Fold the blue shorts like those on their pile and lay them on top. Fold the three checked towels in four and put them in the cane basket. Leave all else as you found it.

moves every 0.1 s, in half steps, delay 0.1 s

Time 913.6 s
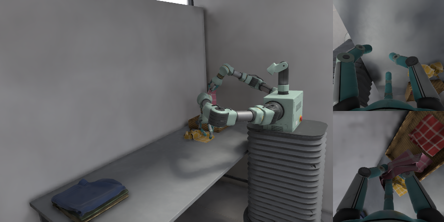C514 R590595785450577539561563452000t500491646i503505647m493505643e683581762 L558638629503599510403501524063t500510647i543475647m450471647e563589554

R472542525504500505500
R471542524504500505500
R472542522504500505500
R472544522504500505500
R473544524
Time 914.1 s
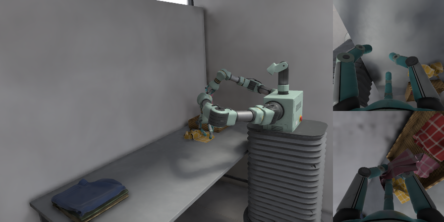C514 R584604790448575541559566453000t500491646i503505647m493505643e679588762 L558638629504599510403501524063t500510647i543475647m450471647e563589554

R473546524504500505500
R477542521
R479538518502500504500
R482532514502500504500e484520495
R485528512e489514495
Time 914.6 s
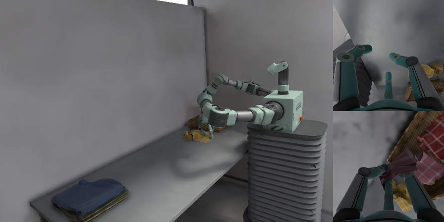C514 R579612794446573542557568455000t500491646i503505647m493505643e676594761 L558638629504599510403501524063t500510647i543475647m450471647e563589554

R489522510502500504500e492506497
R495516508e492510497
hold
hold
hold
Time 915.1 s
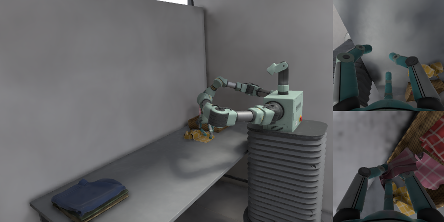C514 R577616796445572543556569455000t500491646i503505647m493505643e676595761 L558639629504599510403501524063t500510647i543475647m450471647e563590554

hold
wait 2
R499504502
R496510507
R489520514502500501500
R482526522
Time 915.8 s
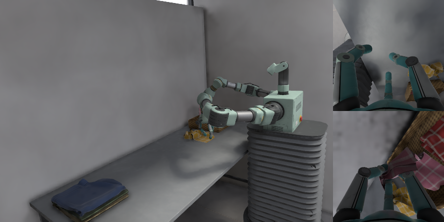C514 R576618797445572543556570455000t500491646i503505647m493505643e675596761 L558638629504599510403501524063t500510647i543475647m450471647e563590554

R478532524502502504500
R475534525502502504500
R476534523504502505500
R476534523
R476536523502500504500
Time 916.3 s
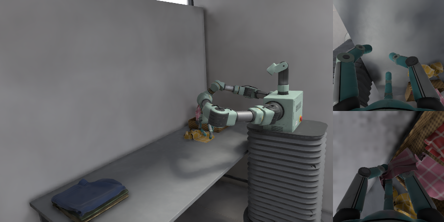C514 R570625802444570545555571456000t500491646i503505647m493505643e670601759 L558639629504599510403501524063t500510647i543475647m450471646e563590554

R476536523502500504500
R475536522
R476536520503500502500
R479530518503500502500
R487520513
